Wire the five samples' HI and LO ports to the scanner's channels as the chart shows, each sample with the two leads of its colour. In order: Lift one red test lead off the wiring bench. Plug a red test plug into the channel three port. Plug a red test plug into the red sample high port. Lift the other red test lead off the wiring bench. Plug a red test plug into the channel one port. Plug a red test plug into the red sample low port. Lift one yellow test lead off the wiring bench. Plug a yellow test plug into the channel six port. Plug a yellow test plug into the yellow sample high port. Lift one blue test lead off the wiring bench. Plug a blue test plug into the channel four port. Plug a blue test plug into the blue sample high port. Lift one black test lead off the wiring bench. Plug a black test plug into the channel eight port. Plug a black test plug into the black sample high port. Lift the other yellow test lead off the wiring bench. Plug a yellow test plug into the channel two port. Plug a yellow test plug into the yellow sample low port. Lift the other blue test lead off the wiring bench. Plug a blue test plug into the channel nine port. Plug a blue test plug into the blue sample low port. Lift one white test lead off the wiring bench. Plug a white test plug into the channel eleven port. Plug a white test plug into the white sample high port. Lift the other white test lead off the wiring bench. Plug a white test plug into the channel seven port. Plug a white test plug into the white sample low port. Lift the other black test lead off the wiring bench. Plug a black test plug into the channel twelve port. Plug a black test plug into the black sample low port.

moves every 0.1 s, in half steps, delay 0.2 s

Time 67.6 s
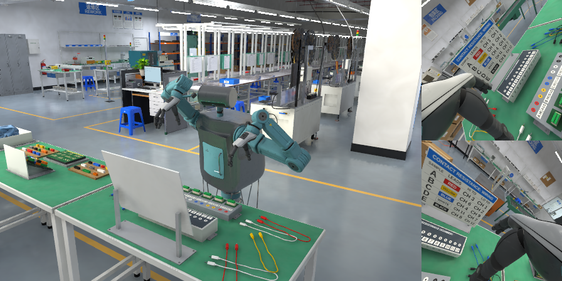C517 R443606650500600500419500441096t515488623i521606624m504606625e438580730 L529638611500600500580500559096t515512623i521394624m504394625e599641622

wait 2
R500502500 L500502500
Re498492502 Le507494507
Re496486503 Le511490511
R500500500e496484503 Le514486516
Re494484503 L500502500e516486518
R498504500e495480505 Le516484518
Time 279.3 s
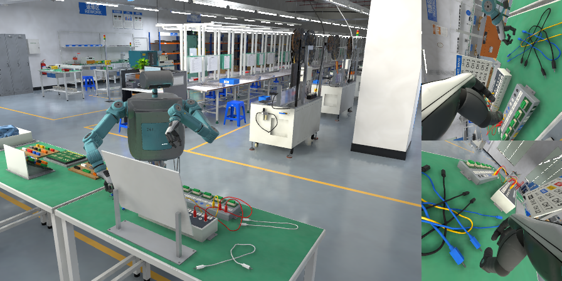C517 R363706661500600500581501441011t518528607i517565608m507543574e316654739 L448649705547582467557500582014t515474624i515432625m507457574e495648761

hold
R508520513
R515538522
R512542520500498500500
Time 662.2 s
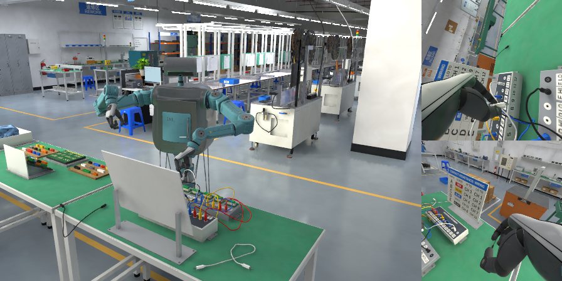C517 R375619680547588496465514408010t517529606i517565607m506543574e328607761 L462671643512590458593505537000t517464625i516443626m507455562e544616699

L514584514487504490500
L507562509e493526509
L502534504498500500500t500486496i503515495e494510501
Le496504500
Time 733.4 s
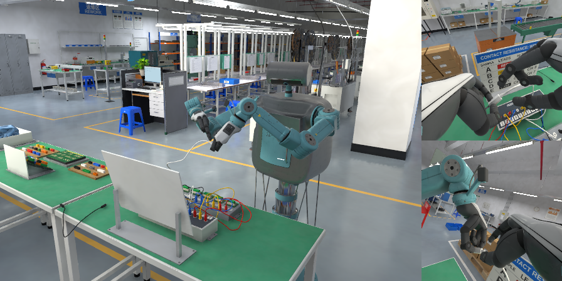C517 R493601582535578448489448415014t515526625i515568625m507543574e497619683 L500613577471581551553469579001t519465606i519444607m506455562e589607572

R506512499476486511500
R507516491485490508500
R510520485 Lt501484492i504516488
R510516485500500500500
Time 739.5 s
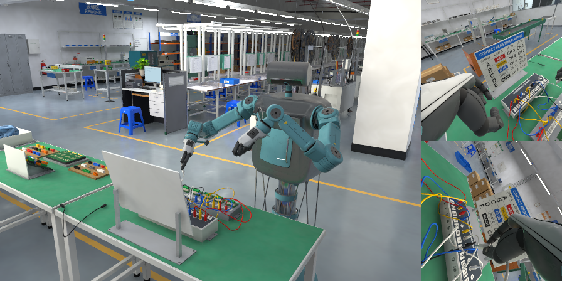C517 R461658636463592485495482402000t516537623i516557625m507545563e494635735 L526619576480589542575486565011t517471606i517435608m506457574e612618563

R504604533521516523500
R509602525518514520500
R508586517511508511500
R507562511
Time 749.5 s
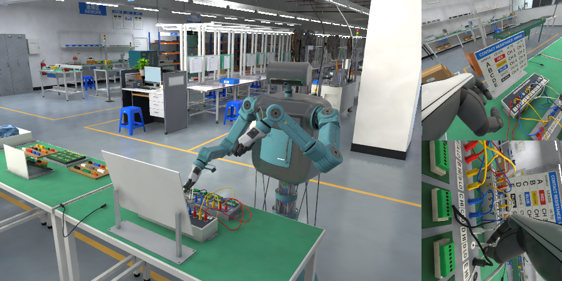C517 R462695652444583505486496401000t516537623i516558625m507545563e523661737 L526619576480589542575486565011t517471606i517435608m506457574e611618563

R500510500
R502510500
hold
hold
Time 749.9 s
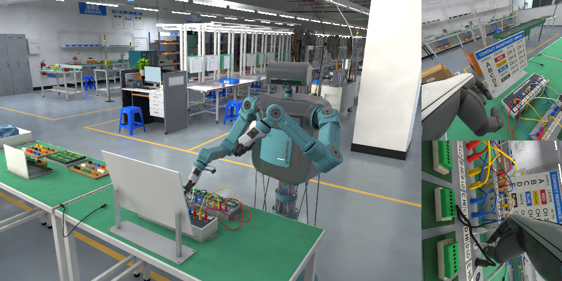C517 R462697652444583504486496401000t515537623i516558625m507545563e524662737 L526619576480589542575486565011t517471606i517435608m506457574e611618563

hold
hold
hold
R500510500t504529486i506470484
R500514502t504531485i506469483
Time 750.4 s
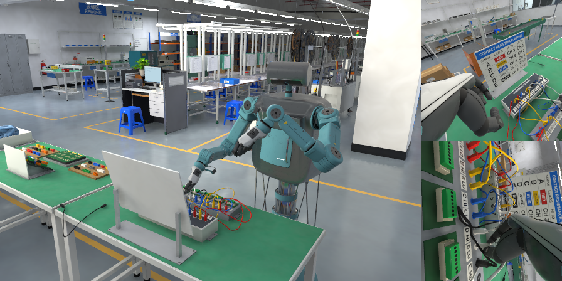C517 R463697652444583504486496401000t515538623i516558625m507545563e524662737 L526619576480589542575486565011t517471606i517435608m506457574e611618563

R500518504i507468483
R501522508
R503526510
R503530512
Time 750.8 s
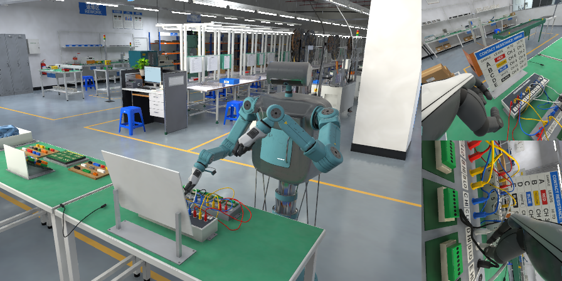C517 R463698652444583504487495401000t513538623i516558625m507545563e524662737 L527619576480589542575486565011t517471606i517435608m506457574e612618563

R502534514
R502538514
R502532514
R501528512
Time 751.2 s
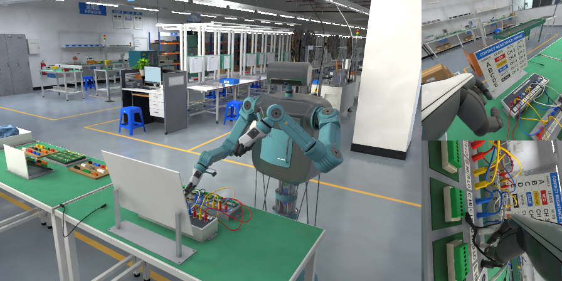C517 R463700653443582502487494401000t512538623i516558625m507545563e526662738 L527619576480589542575486565011t517471606i517435608m506457574e612618563

R499516508
R498504504
R496502503
R498504504
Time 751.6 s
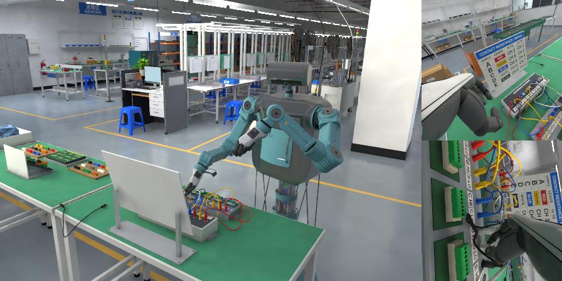C517 R463700653444583503487494401000t511539623i516558625m507545563e526662738 L527619576480589542575486565011t517471606i517435608m506457574e612618563

hold
hold
hold
R500500500500500500500
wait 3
Ri507467482
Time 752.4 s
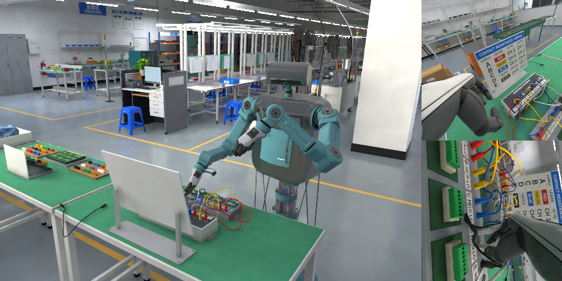C517 R463700653445583503487495401000t512538623i516558625m507545563e525662738 L526619576480589542575486565011t517471606i517435608m506457574e611618563

Rt505524489i505474487m500500502
Rt504507497i502491496m500497504
Rt503491501i500506500m499499506
Rt503488501i499510500m499500509
Rt502487501i498510500
Rt501489501i498508500m500500505
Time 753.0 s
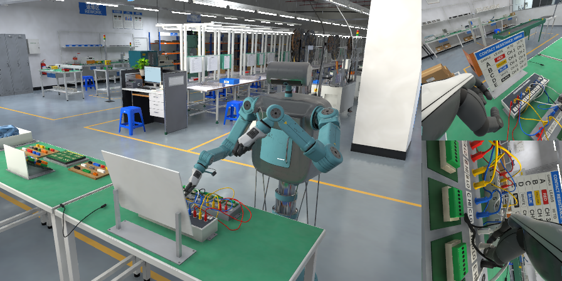C517 R463700653445583504487495401002t514535623i516561625m506543568e525662738 L526619576480589542575486565011t517471606i517435608m506457574e611618563

Ri499505500m500500502
hold
R502494502
R506484503502500500500t501500500i500500501
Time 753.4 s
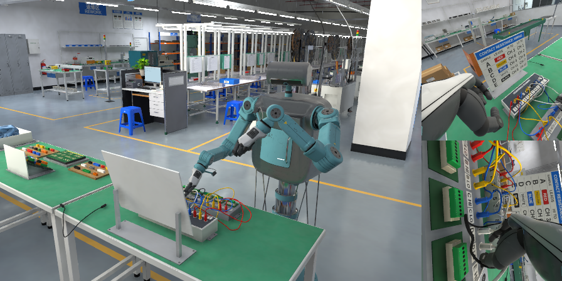C517 R463700653445583504487495401019t515523624i515570625m506543574e525662738 L526619576480589542575486565011t517471606i517435608m506457574e611618563

R512470501i500498500
R516458498t500501500i500497500
R514450502t500502500i500497500
R511446505t500502500
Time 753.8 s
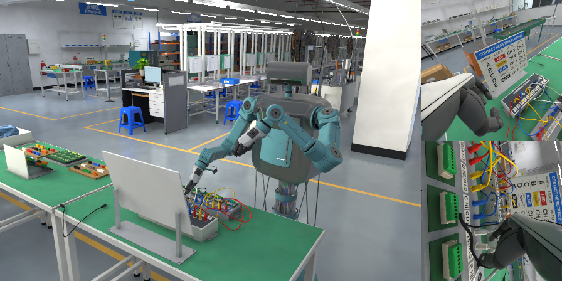C517 R464697653444583504487496401020t516523624i515571626m506544574e525662738 L526619576480589542575486565011t517471606i517435608m506457574e611618563

R509436507t500502500i500498500
R511428509
R513422510t499501500
R513424510
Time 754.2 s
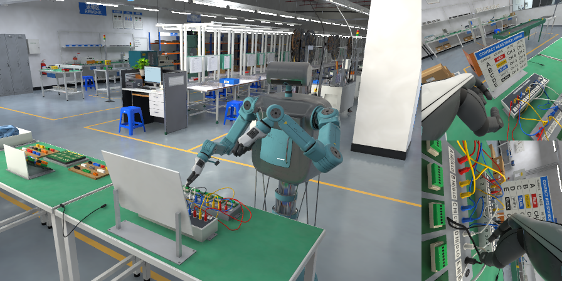C517 R467683654444583504486496401016t516525624i515568626m506544574e523661740 L526619576480589542575486565011t517471606i517435608m506457574e611618563

R511436507
R507452505
R504472502
hold
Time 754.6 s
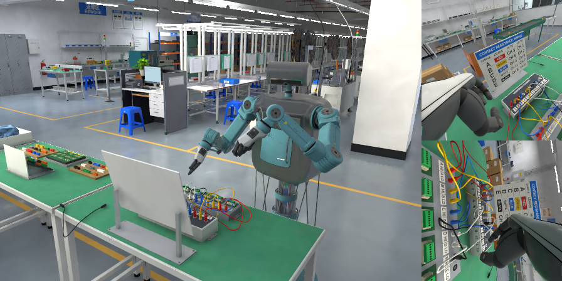C517 R470668656444583504487496401015t515525624i515568626m506544574e518658740 L526619576480589542575486565011t517471606i517435608m506457574e611618563

hold
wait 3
Rt500498501i500504501
Rt500488502i499515502
Rt500474501i500525501
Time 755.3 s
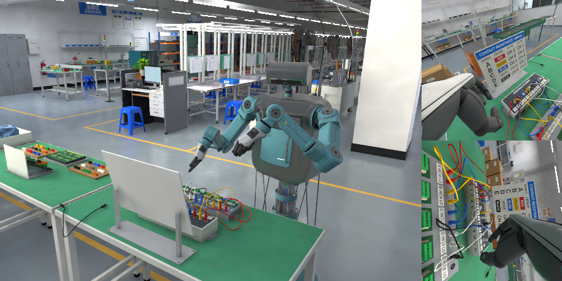C517 R470666656444583504486496401015t515526624i515568626m506544574e517657739 L526619576480589542575486565011t517471606i517435608m506457574e611618563

Rt500468498i500531497
Rt501474497i501523496
hold
hold
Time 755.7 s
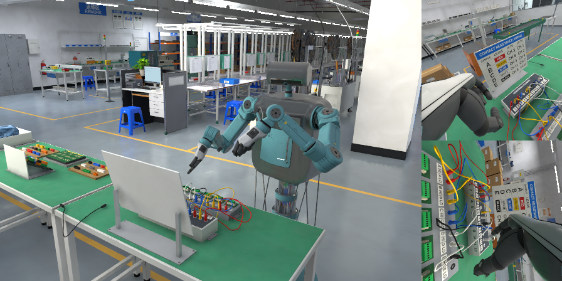C517 R470666656444583504486496401058t515498625i515597626m506544574e517657739 L526619576480589542575486565011t517471606i517435608m506457574e611618563

hold
Rt500499500
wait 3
Lt500502503i499497505
Lt501510512i498487514
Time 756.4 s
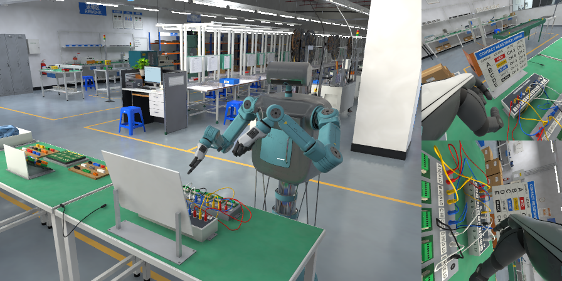C517 R470666656444583504486496401072t516488623i515605624m506544574e517657739 L526619576480589542575486565011t517471606i517435608m506457574e611618563

Lt501525517i497472516
Lt499534513i499469510
Lt500529505i501475502
Lt498517500i501488499
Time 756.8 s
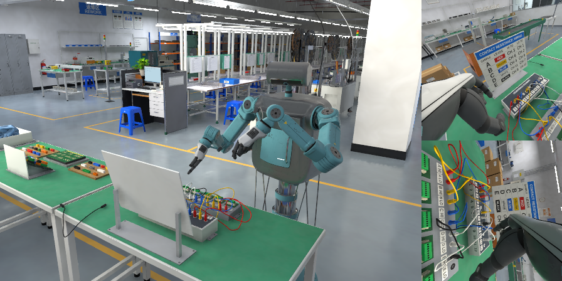C517 R470666656444583504486496401072t516488623i515605624m506544574e517657739 L526619576480589542575486565038t518488622i514413624m506457574e611618563

Lt498508499i501495499
hold
Li500499500
hold
hold
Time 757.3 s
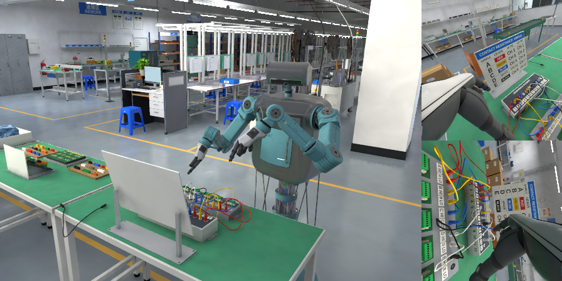C517 R470666656444583504486496401072t516488623i515605624m506544574e517657739 L526619576480589542575486565072t516512623i516395624m506457574e611618563

hold
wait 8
Re489492507
Re465468524
Re445448538
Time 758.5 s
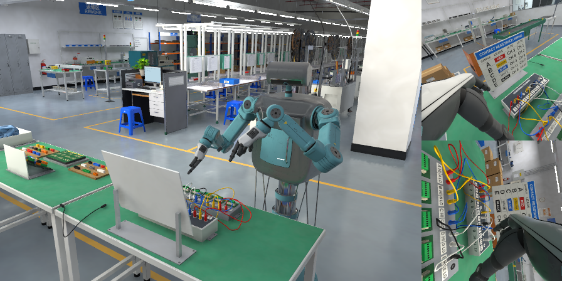C517 R470666656444583504486496401072t516488623i515605624m506544574e517657739 L526619576480589542575486565072t515513623i516394624m506457574e611618563

Re441438537
R500500502500500498500e446436532
Re450434526
Re455434521
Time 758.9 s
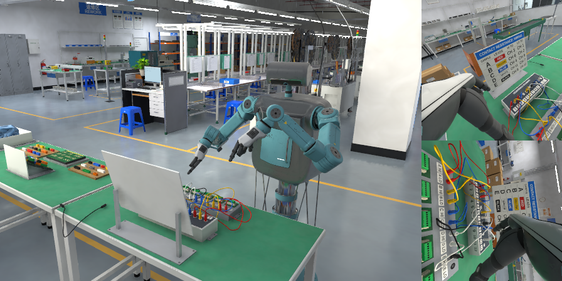C517 R470666656444583505486496401072t516488623i515605624m506544574e507648745 L526619576480589542575486565072t515513623i516394624m506457574e611618563

Re458438515
Re463440510
Re467442506
R500500502e473444505
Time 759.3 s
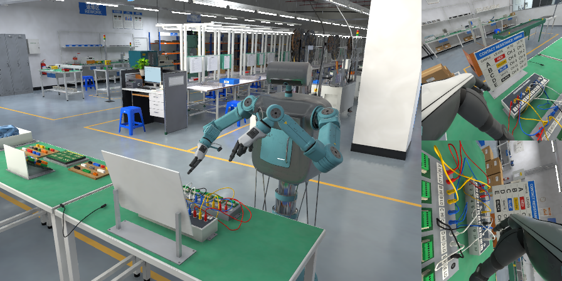C517 R470666656444583505486496401072t516488623i515605624m506544574e498635749 L526619576480589542575486565072t515513623i516394624m506457574e611618563

Re476448501
Re478450497
Re481454494
Re483456494
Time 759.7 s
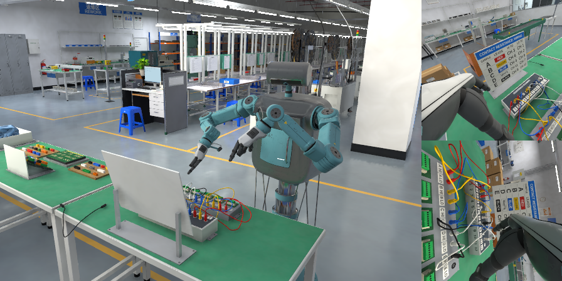C517 R470666656444583504486496401072t516488623i515605624m506544574e492623750 L526619576480589542575486565072t515513623i516394624m506457574e611618563

Re483454492
Re485456490
Re486454486
Re488458486
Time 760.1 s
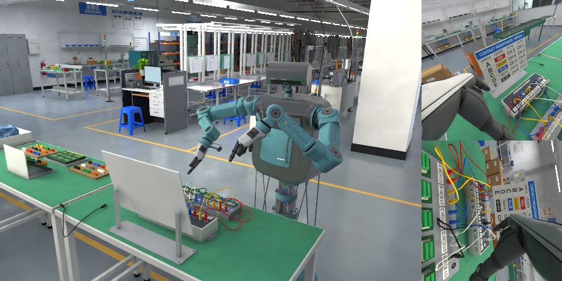C517 R470666656444583504487496401072t516488623i515605624m506544574e488614749 L526619576480589542575486565072t515513623i516394624m506457574e611618563

Re488456482
R496498498500502498500t500504501i500492501e489456478 Lt500492502i500502501
R483486478498510498500t500510502i500486502e488472470 L500498500494506499500t500487502i500508502
R467472456497518496500t500513501i500484496e486484452 L500498502486512500500t500484501i500511501
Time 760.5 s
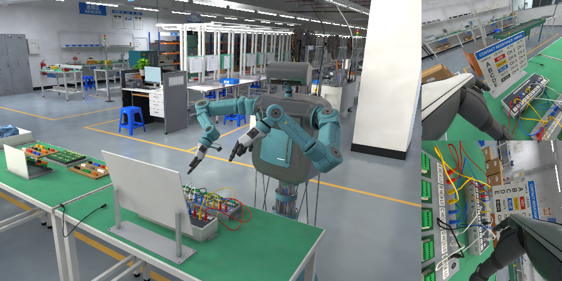C517 R470666656445583504487496401072t516488623i515605624m506544574e485605746 L526619576480589542575486565072t515513623i516394624m506457574e611618563

R455456436493524495500t500512501i500487491e484482434 L498498502482518500500t500488500i500512501
R453442426491528495500i500488484 L498496502478520497500t499491500i499511500
R457434426489532493500t500504497i501489487 L498492504476520497500t499489500i499512500
R466432433489534493500t500506492i501490492 L499492506476522499500t500487500i500511500
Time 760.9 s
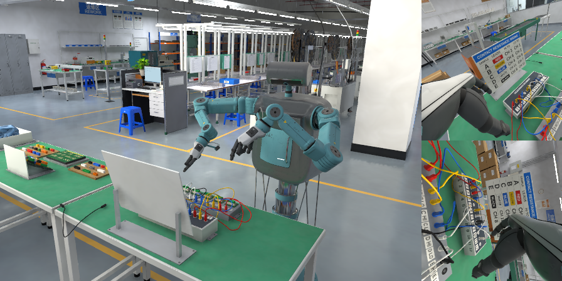C517 R466662650447584507478494403052t516499626i515588623m506544574e482599737 L526619576482591537578490562053t516498625i516404626m506457574e611617563

R477430443489534493500t500510484i501490497 L500492504478522499500t500489500i500511500
R486432452489534493500t500510484i501494499 L498492504478522499500t500491500i500512500
R494434463489536493500t500510489i501495500 L498490504476520499500t500492500i500512500
R501438472489536493500t501510495i501495500e506472452 L499488506476520499500t500499499i500504499
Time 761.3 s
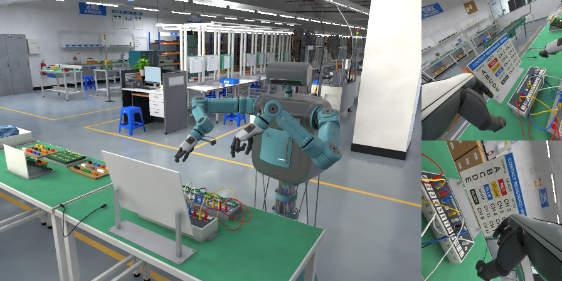C517 R457647634455588513452488413033t516510618i517572608m506544574e481595721 L526617576489597522588499548030t515483625i515420626m506457574e610614563

R510442481489536493500t501511498i500496500e507472457 L499488506478522497500t501486497i502515497m500500498
R516444488489534493500t500504499i500498499e509474463 L500488504478522497500t500497500i500503500m499500500
R519448492489534493500t500504498i501493497m500500498e508478471 L498488504476522499500t501493499i501508499m500500499
R520450498489536493500t500499500i500499500m500500501e510474469 L499488506476520499500t501483495i502517494m500500498
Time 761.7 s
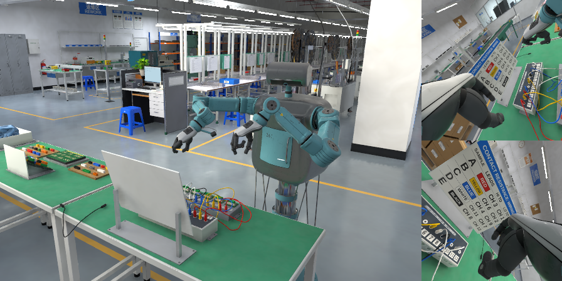C517 R458634628464592516431485429017t517523606i518566608m506544574e482590711 L526615577492600506594505533017t515476624i516432625m506457574e608611562

R526458503489536493500t501503501i500501501m500500501 L499490506476520499500t500502501i499497501m500500501
R528456505489536493500t501501501i500500501m500500501e511468475 L500488504476522499500
R529466510491536493500t501508498i501493497m500500497 L500490504478522497500
R527466511489534493500t500501500i499500500m500501500 L498488504478520497500
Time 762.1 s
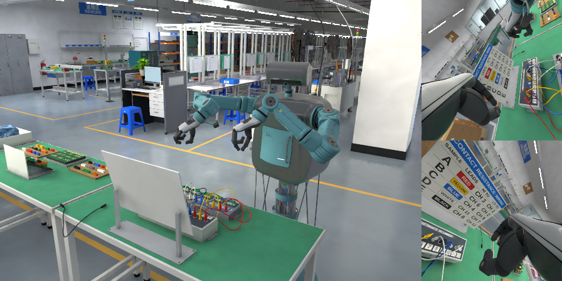C517 R462623627474595515414484451013t517526606i518564607m506543574e484584705 L526612577493599490598509517000t516463622i517445622m506457572e608608562

R527470513489534493500t500501500i499503501m500500501e510476487 L499490506478520499500t500502500
R528472516489536491500i499505502e512466487 L499490506476522499500
R528474516491536491500e513460492 L502490504476522499500
R525480513491536491500e513464494 L500494504476522497500
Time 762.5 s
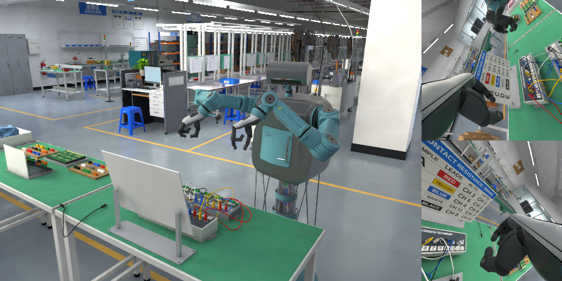C517 R469616630483598513404487475009t518529606i518563607m506544574e486580701 L525610578492596474600509500014t515474625i515433626m506457574e607605562

R519482512489536493500e513466494 L500494504478520499500
R517486512489536493500e511474495 L502496504478520499500
R515490512489534493500e511474495 L502498504476522499500
R511494507489534491500e511476495 L502498502478520497500
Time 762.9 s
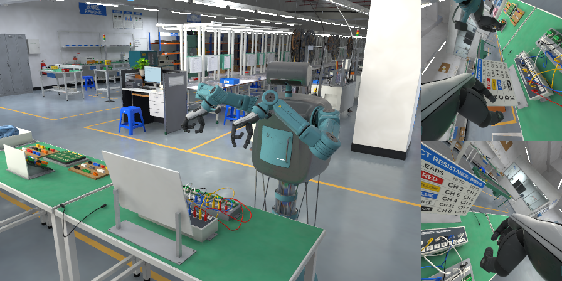C517 R474612632492599508400492503010t518529606i517565608m506543574e488572700 L525608578488591460598506483015t515474625i515433626m506457574e607604561

R505496505491528493500e509482495 L502500502482516498500
R502496504495520495500 L500500502486512498500
R500498502498510498500
R500500500 L500500500498502500500
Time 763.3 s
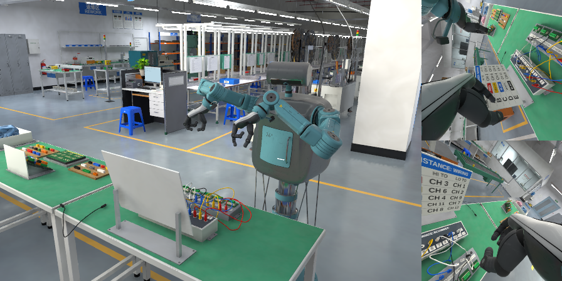C517 R477610634498600502403498524010t518529606i517565608m506543574e490567699 L526608578483584449596502470015t515474625i515433626m506457574e608603561

hold
hold
B500498500
B502493502
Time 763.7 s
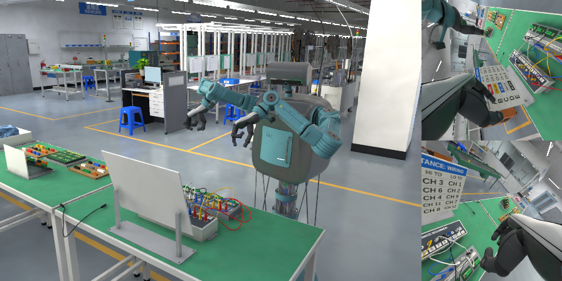C517 R477610634500600500405500531010t518529606i517565608m506543574e491567698 L525608578481582446594500466015t515474625i515433626m506457574e609602561

B504486504
B505478506
B507470508
B509463510
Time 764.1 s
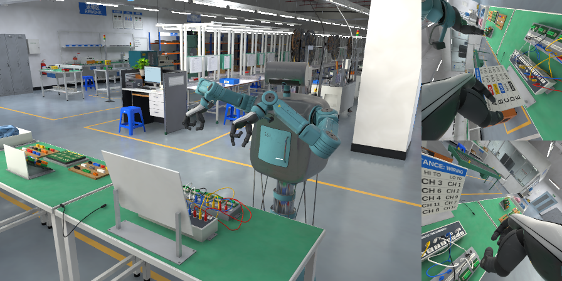C517 R475610635499600501405499530010t518529606i517565608m506543574e488567699 L524608579481582446594500467015t515474625i515433626m506457574e607602563

B510457511
B512452513
B513447514
B514442515
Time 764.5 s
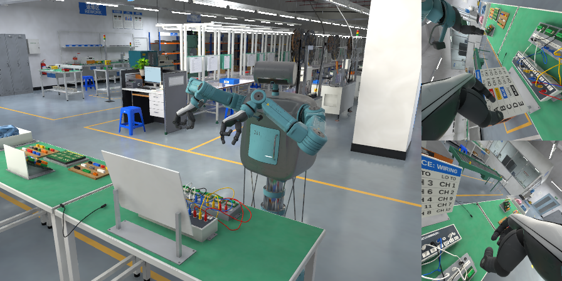C517 R463610641500600501404499527010t518529606i517565608m506543574e475567706 L514608586483582445595500470015t515474625i515433626m506457574e597603572

B515438516
B516436517
B517434518
B518432519
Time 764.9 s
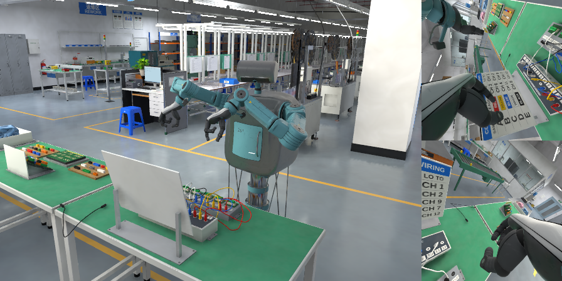C517 R442610651500600500402499522010t518529606i517565608m506543574e453567715 L495608599485582444597500475015t515474625i515433626m506457574e582603587

B518431519
B517432518
B516433517
B516435517
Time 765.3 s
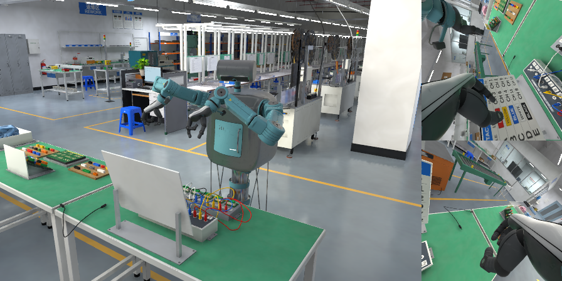C517 R418610659500600500401500517010t518529606i517565608m506543574e426567723 L474608611489582444598500480015t515474625i515433626m506457574e562602603

B515439517
B514443516
B513446514
B512451513
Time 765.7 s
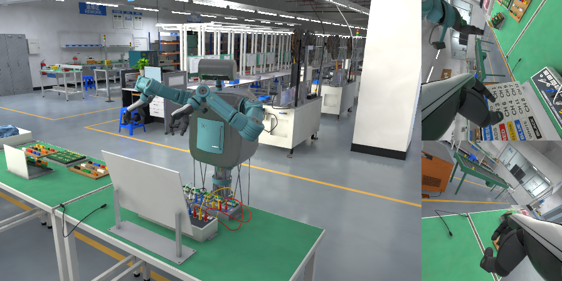C517 R396610666500600500401500511010t518529606i517565608m506543574e400567731 L455608621492582443599500485015t515474625i515433626m506457574e542602618

B511457511
B509464510
B507471508
B505478506
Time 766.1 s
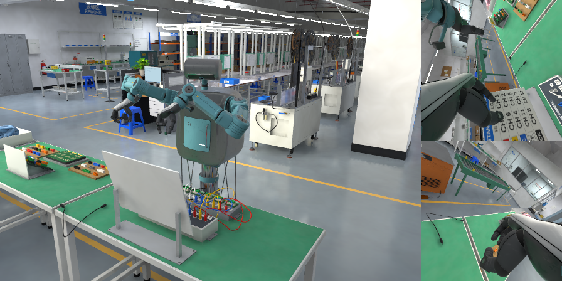C517 R379610671500600500400500508010t518529606i517565608m506543574e380567736 L440608627494582443599500489015t515474625i515433626m506457574e527602629

B504485504
B502492502
hold
hold
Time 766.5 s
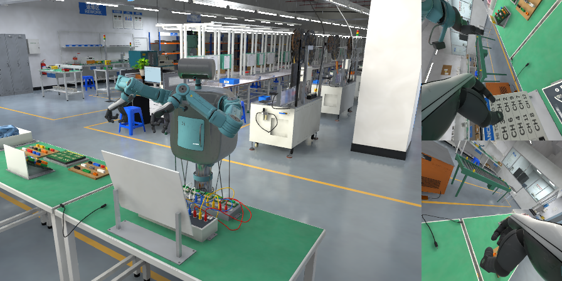C517 R373610672500600500400500506010t518529606i517565608m506543574e371567738 L434608630495582443600500491015t515474625i515433626m506457574e519602634

hold
hold
hold
R500504500e498510496 L500504500
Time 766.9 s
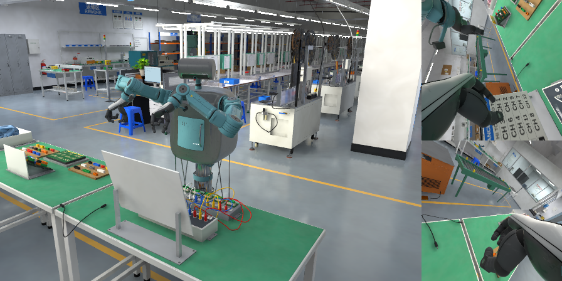C517 R373610672500600500400499506010t518529606i517565608m506543574e370567738 L434608630495582443600500491015t515474625i515433626m506457574e519602634

R500512500e493532493 L500512500e496518500
R498526500e491544493 L500526498e492534497
R498538498e491546493 L498538498e491546495
R500548498e493544495 L498548498e493554493
